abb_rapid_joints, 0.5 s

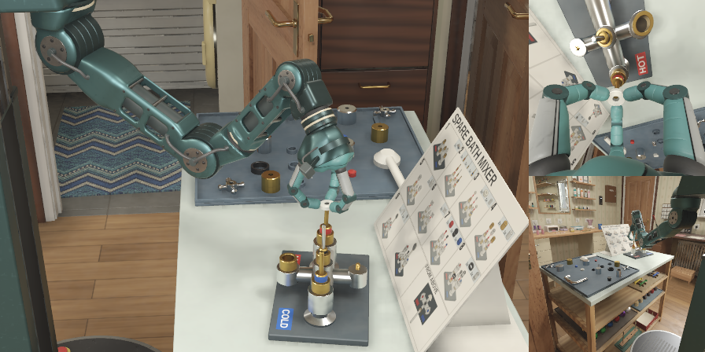R joints 27 53 89 -19 -101 -161, 559 -287 146, 4 -3 -100, -55 83 -5, 21, tips 0 -21 136, 17 10 136, -15 9 136. Torso joints 557. Base. Camera 382 -1628 956, 4 87 -48, 100 -5 -1
MoveAbsJ [27.2,52.5,88.7,-18.9,-101.3,-160.8], vmax, fine, tool0;
g_MoveTo 21.3;
Set_thumb [0.0,-20.6,136.0];
Set_index [16.5,9.5,136.0];
Set_middle [-14.9,8.6,136.5];
Set_torso [556.8];
Set_base [0.0,0.0,0.0];

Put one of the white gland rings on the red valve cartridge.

MoveAbsJ [27.2,50.3,88.6,-18.7,-99.1,-160.1], vmax, fine, tool0;
g_MoveTo 6.1;
Set_thumb [0.0,-18.0,134.8];
Set_index [13.7,5.7,133.4];
Set_middle [-12.9,4.6,134.3];
